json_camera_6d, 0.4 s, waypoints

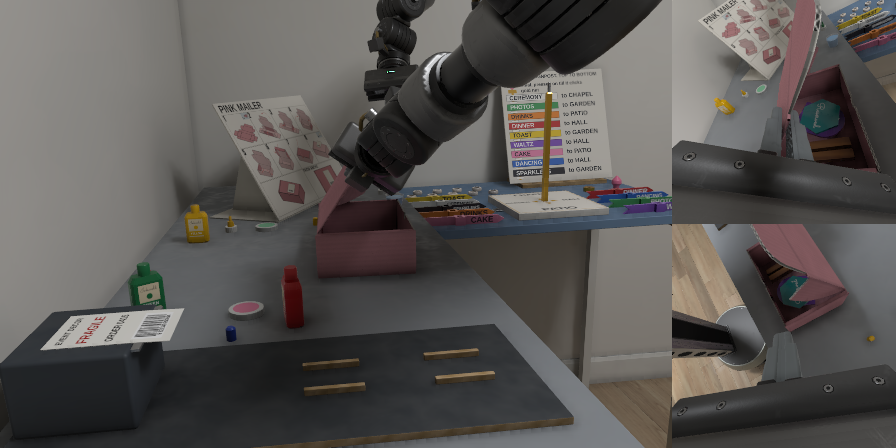R 111 -200 1139, -6 92 -38, -96 5 28, 0. L 31 -81 903, -21 12 97, 84 54 11, 7. Base. Camera 305, -5 -97 -25
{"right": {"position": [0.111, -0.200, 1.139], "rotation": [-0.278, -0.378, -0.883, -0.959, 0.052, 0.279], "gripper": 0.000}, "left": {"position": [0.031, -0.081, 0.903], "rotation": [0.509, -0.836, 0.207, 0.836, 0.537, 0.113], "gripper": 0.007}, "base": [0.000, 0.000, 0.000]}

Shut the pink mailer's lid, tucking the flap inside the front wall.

{"right": {"position": [0.134, -0.185, 1.042], "rotation": [-0.393, -0.313, -0.865, -0.892, -0.099, 0.441], "gripper": 0.000}, "left": {"position": [0.062, -0.049, 0.908], "rotation": [0.759, -0.598, 0.257, 0.567, 0.801, 0.190], "gripper": 0.000}, "base": [0.000, 0.000, 0.000]}
